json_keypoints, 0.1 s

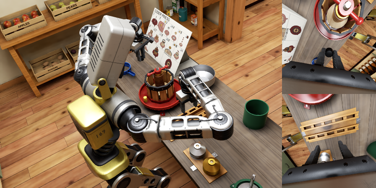R 359 -170 153, 0 0 -100, 99 -16 0, 60. L 390 227 241, 1 0 -100, -98 -18 -1, 24. Base. Camera -253 -817 1139, 36 63 -69, 78 -61 -16
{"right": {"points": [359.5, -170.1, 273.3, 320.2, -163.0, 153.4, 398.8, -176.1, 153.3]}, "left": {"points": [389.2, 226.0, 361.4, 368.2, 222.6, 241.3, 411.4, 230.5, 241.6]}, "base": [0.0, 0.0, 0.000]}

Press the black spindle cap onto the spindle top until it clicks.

{"right": {"points": [359.5, -170.4, 273.5, 320.2, -163.1, 153.6, 398.7, -176.2, 153.5]}, "left": {"points": [392.5, 174.4, 373.4, 383.5, 172.5, 253.4, 403.2, 176.1, 253.5]}, "base": [0.0, -0.1, 0.000]}
